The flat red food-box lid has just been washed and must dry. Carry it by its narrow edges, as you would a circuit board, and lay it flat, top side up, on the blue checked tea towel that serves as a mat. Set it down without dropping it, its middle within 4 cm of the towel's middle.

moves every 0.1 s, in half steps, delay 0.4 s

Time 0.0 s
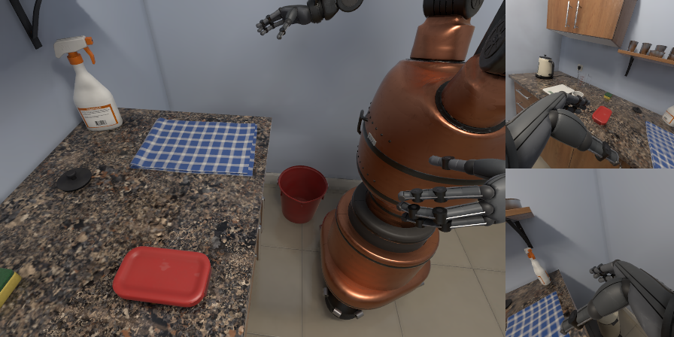C545 R510568453427549453448503585080t513490603i518589604m503590605r489590602e590479461 L552564310434544560569505572081t513510603i518411604m503411605r489410602e612481332

hold
Lt500501500i500498500
Lt500507497i500492496m500495498r500498499
Lt500514493i500486492m500490494r500492496
Lt499517489i500481487m500482488r500488493
Lt500515488i500485489m500486490r500482487
Lt499509491i500490491m500491493
Lt501504495i500495495m500494495
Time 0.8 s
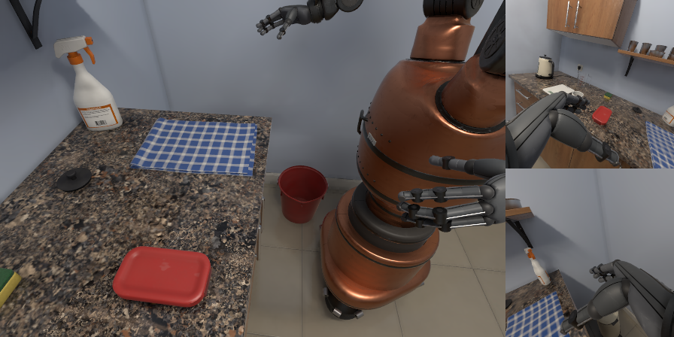C545 R510568453427549453448503585080t513490603i518589604m503590605r489590602e590479461 L552564310434544560569505572081t513511603i518410604m503410605r489410602e612481332

Lr500496497
hold
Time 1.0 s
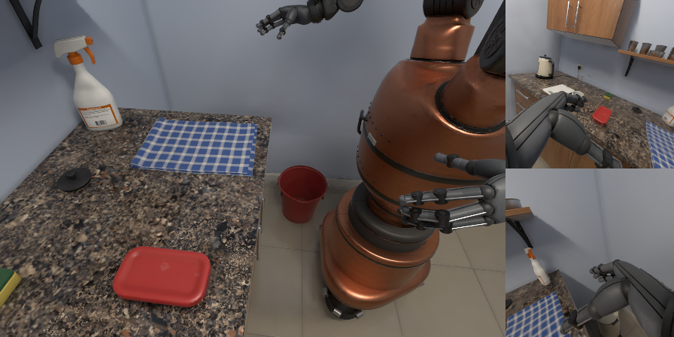C545 R510568453427549453448503585080t513490603i518589604m503590605r489590602e590479461 L552564310434544560569505572081t513522598i518400599m503401600r489403599e612481332

L489502500499498498500
L474508500498498496500
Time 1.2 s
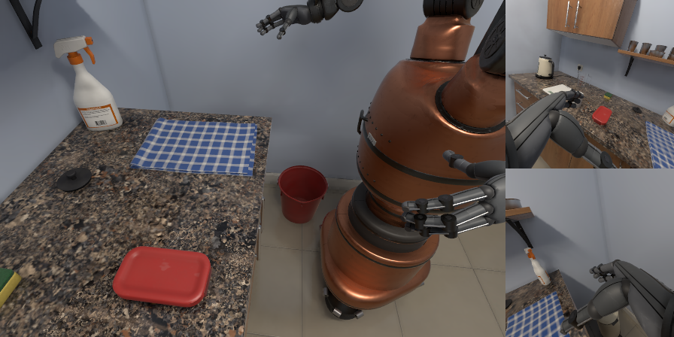C545 R510568453427549453448503585080t513490603i518589604m503590605r489590602e590479461 L552564310434544560569505572081t512530591i518392592m503393594r489393591e612481332

L452514500497494493500
L433520499495490487500
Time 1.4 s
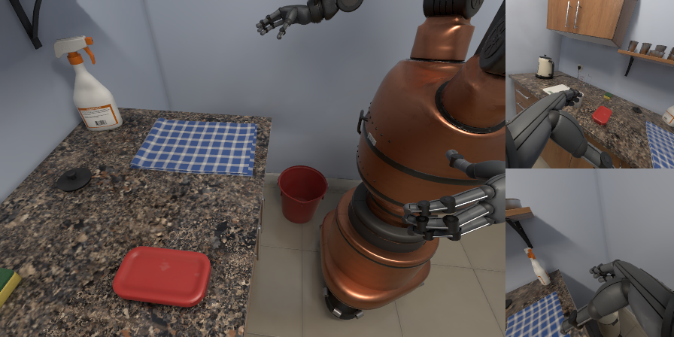C545 R510568453427549453448503585080t513490603i518589604m503590605r489590602e590479461 L552564310434544560569505572081t513531589i518390590m503390592r489390588e612481332

L417524497493486483500
L406530497492482481500
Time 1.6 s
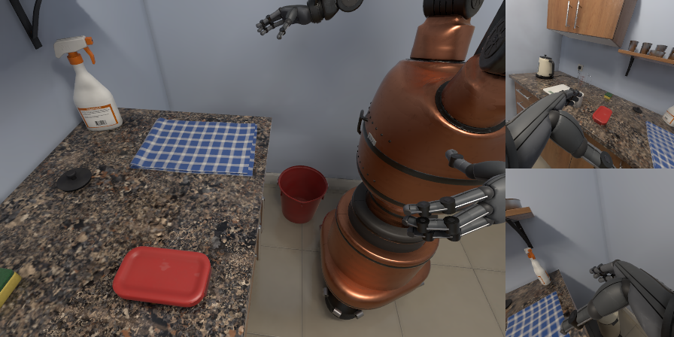C545 R510568453427549453448503585080t513490603i518589604m503590605r489590602e590479461 L551565309433544560569504573081t513531589i518390590m503389591r489389588e612481332

L398532499491480478500
L396534499491480478500
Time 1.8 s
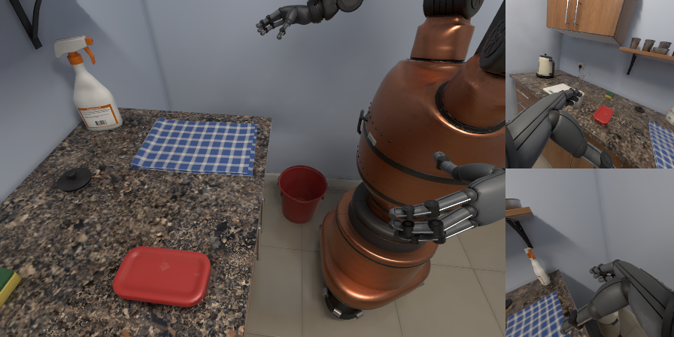C545 R510568453427549453448503585080t513490603i518589604m503590605r489590602e590479461 L546566309434547559567503574081t513531589i518390590m503389591r489389588e611482332

L398536499491480478500
L398538499491478478500
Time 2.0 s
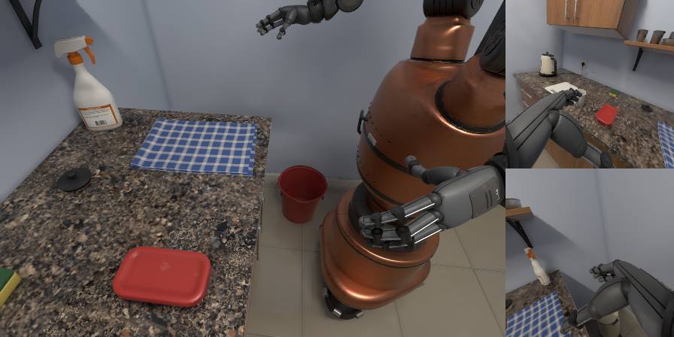C545 R510568453427549453448503585080t513490603i518589604m503590605r489590602e590479461 L538569309434552554564501577081t513531589i518390590m503389591r489389588e608482332

L409534500492482480500
L430530503495486483500
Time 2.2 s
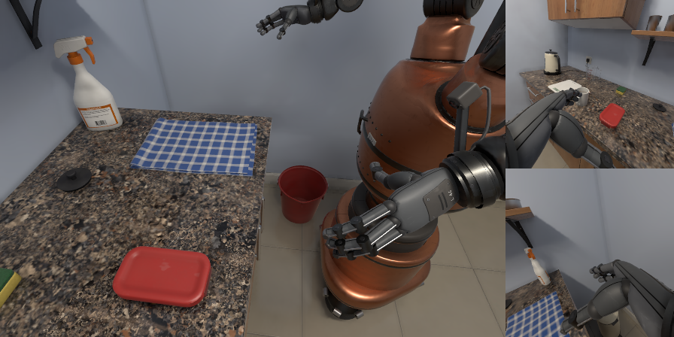C545 R510568453427549453448503585080t513490603i518589604m503590605r489590602e590479461 L527573308434558548558499581081t513531589i518390590m503389591r489389588e604483331

L444526499495488487500e425516544
L445526499495488487500e413516566
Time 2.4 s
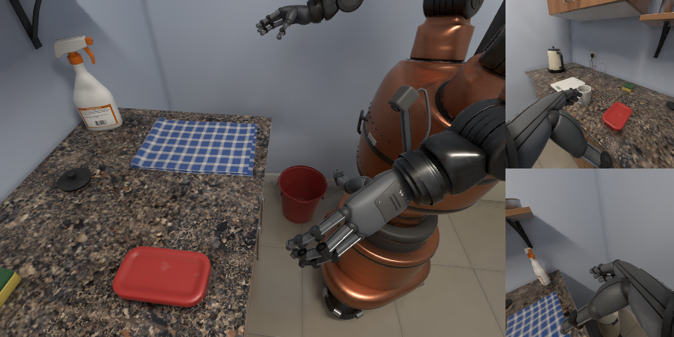C545 R510568453427549453448503585080t513490603i518589604m503590605r489590602e590479461 L516577308436565542552497585081t513531589i518390590m503389591r489389588e598486330

L428530499494486485500e392530590
L413540499491482482500e382552602
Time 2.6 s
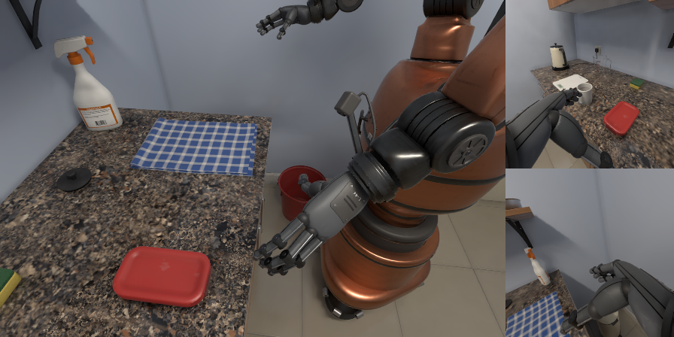C545 R510568453427549453448503585080t513490603i518589604m503590605r489590602e590479461 L506581308439570536546495589081t513531589i518390590m503389591r489389588e590489331

L403548501489480479500e389574597
L403552501491480478500
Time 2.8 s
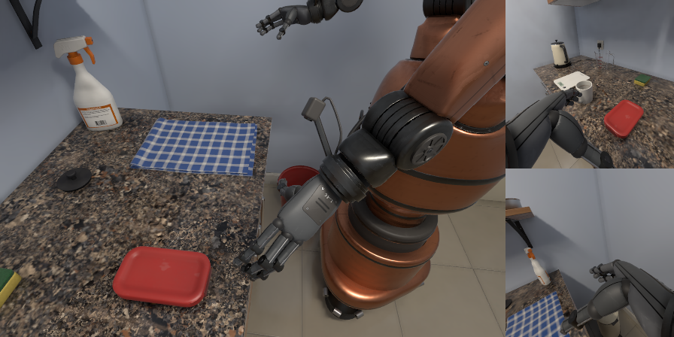C545 R510568453427549453448503585080t513490603i518589604m503590605r489590602e590479461 L500584307441574533542493591081t513531589i518390590m503389591r489389588e582491335

R502498499 L408560501491480478500
L415568503489480479500e434616529
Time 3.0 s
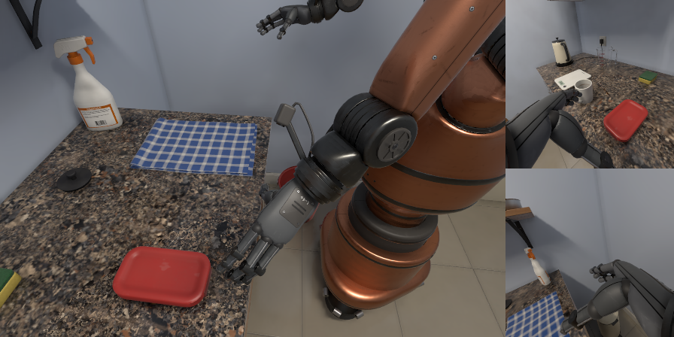C545 R510568453426549453448503585080t513490603i518589604m503590605r489590602e590479461 L493587307444578529537492593081t513531589i518390590m503389591r489389588e571493343

L426568504491482482500e455612501
L444564501492486486500e468606485
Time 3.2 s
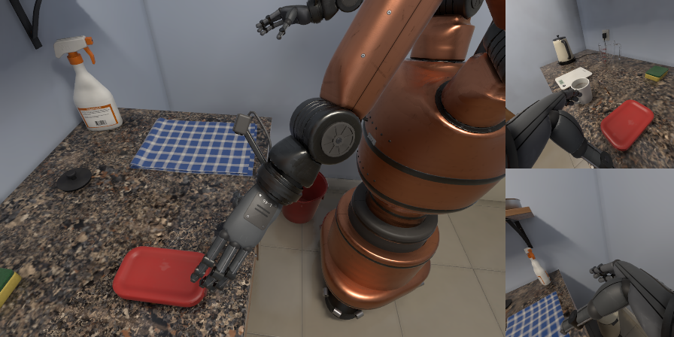C545 R510568453427549453448503585080t513490603i518589604m503590605r489590602e590479461 L482593307448583522530493595081t513531589i518390590m503389591r489389588e560501353

L464552502497492493500e482582483
L479538502499496498500e491556484
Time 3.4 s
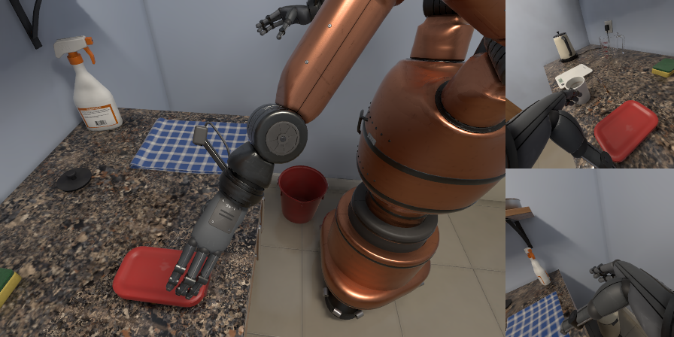C545 R510568453427549453448503585080t513490603i518589604m503590605r489590602e590479461 L475597307453586518525493597081t513531589i518390590m503389591r489389588e551511358

L491520499
hold
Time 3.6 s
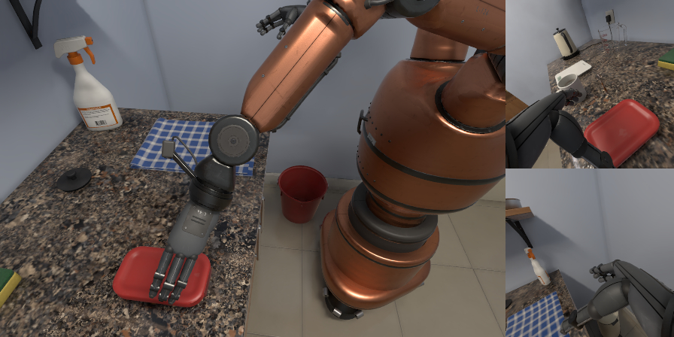C545 R510568453427549453448503585080t513490603i518589604m503590605r489590602e590479461 L466604308459590512518495598081t513531589i518390590m503389591r489389588e546524359

hold
hold
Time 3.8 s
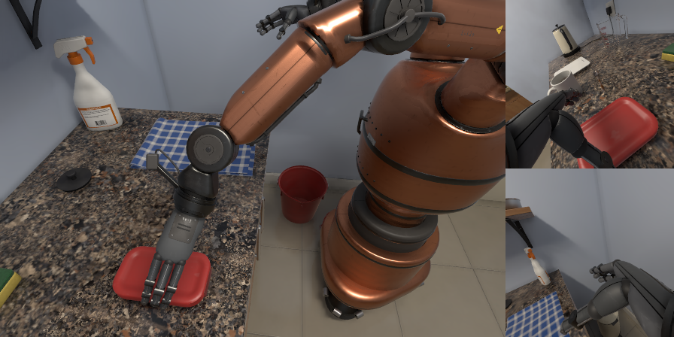C545 R510568453427549453448503585080t513490603i518589604m503590605r489590602e590479461 L460612308463593508512496599081t513531589i518390590m503389591r489389588e544533357

L496508502t499498502i500504503m500504503r500504503
L493518503t499497503i500503502m500501501
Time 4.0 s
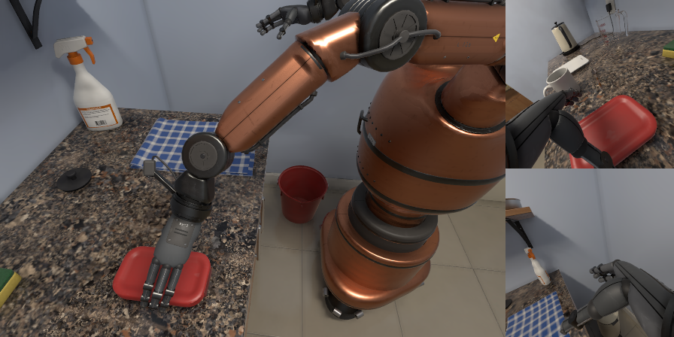C545 R510568453427549453448503585080t513490603i518589604m503590605r489590602e590479461 L459615308463593508511496599081t513531589i518390590m503389591r489389588e543537356

L488528503t500490507i500507504m500503501
L488534503t500498502i500502501m500501500e500544485
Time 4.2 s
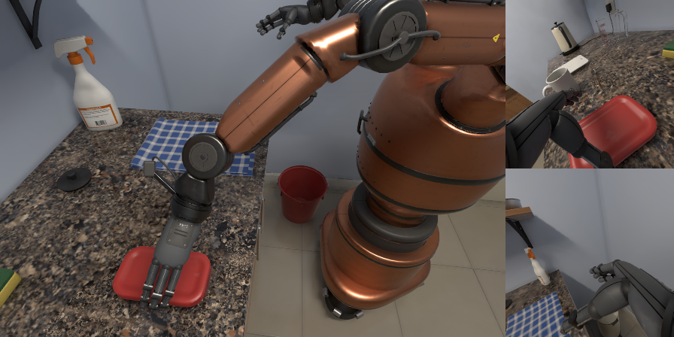C545 R510568453427549453448503585080t513490603i518589604m503590605r489590602e590479461 L459615308463592508512496599081t513531589i518390590m503389591r489389588e543537356

L491538504t500492505i500506503m500504502e499548483
L496534500t500504498i500498500m500501502
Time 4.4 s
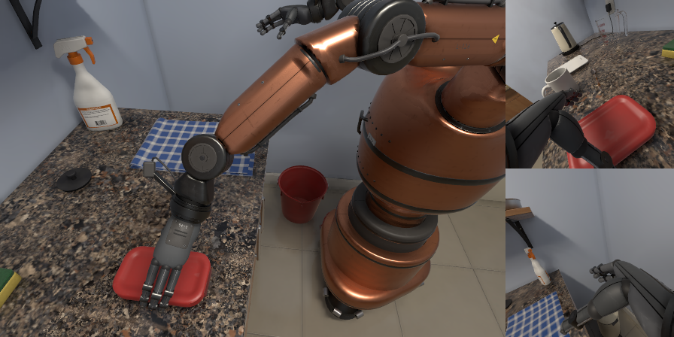C545 R510568453427549453448503585080t513490603i518589604m503590605r489590602e590479461 L458616308463592508512496599081t513530590i518391591m503391592r489390589e543538355

L498528501t500499501i500501501m500500501
L498518501t500491505i500506503m500503501
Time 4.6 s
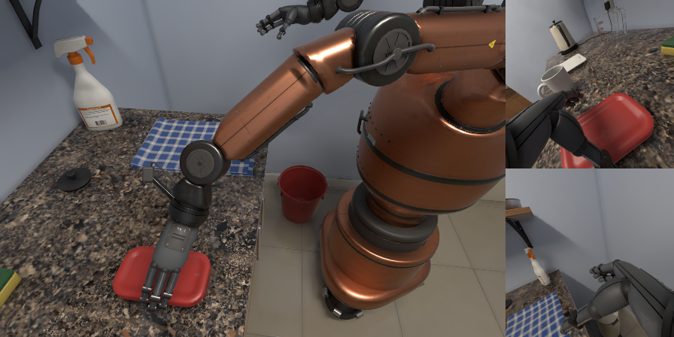C545 R510568453427549453448503585080t513490603i518589604m503590605r489590602e590479461 L457619308463593508512496599081t513526593i518395593m503392592r489392591e543541355

L500510500t500503498i500499499m500499500
Lm500499500
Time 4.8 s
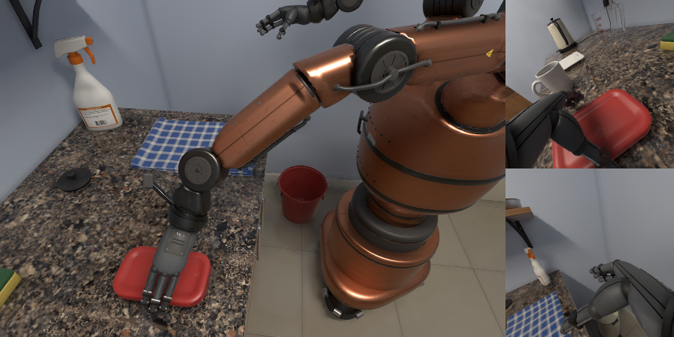C545 R510568453427549453448503585080t513490603i518589604m503590605r489590602e590479461 L456624308463593508512496599081t512524595i518397594m503394593r489393591e543547353

Lm500498500
hold
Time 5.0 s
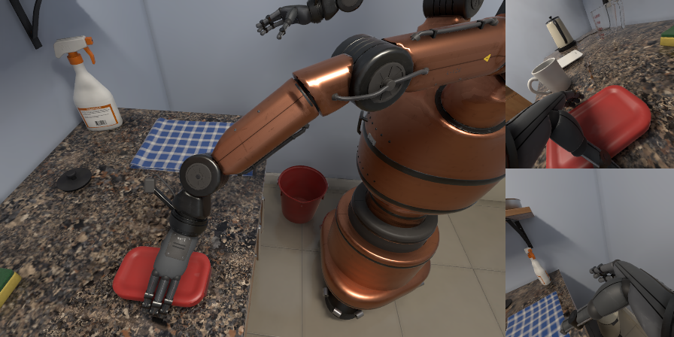C545 R510568453427549453448503585080t513490603i518589604m503590605r489590602e590479461 L456626308463592508512496599081t513525594i518395594m503393594r489393591e543550353

Lt500497502i500505504m500506504r500506505
Lt500490507i500510508m500511508r500511508
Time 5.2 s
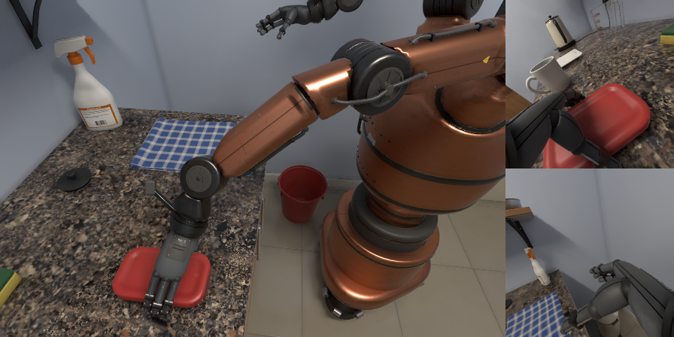C545 R510568453427549453448503585080t513490603i518589604m503590605r489590602e590479461 L456627308463592508512496599081t512522596i518398595m503394594r489393591e543552353

L500498500500498500500t500494505i500501500m500501500r500506504
Lt500495503i500501500m500501500r500504503
